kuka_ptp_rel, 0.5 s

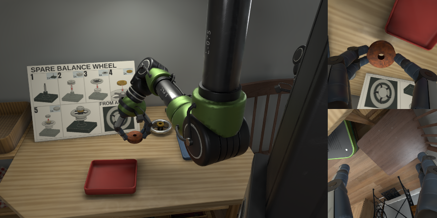R joints -20 39 39 14 -116 21, 566 -21 120, 0 0 -100, 100 0 0, 126, tips 0 -75 146, 12 74 147, -12 74 147. L joints 44 -12 107 -39 -91 -95, 255 487 114, 1 0 -100, -66 75 -1, 46, tips 0 30 144, 12 -33 146, -12 -32 146. Torso joints 721. Base. Camera -331 151 640, 79 31 -53, 37 -93 2

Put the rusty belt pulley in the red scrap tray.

R: PTP_REL {A1 0.00, A2 0.14, A3 -0.28, A4 -0.01, A5 0.12, A6 -0.04}
L: PTP_REL {A1 15.15, A2 -3.28, A3 -2.54, A4 0.27, A5 8.73, A6 -2.02}
L: GRIP(30.7)
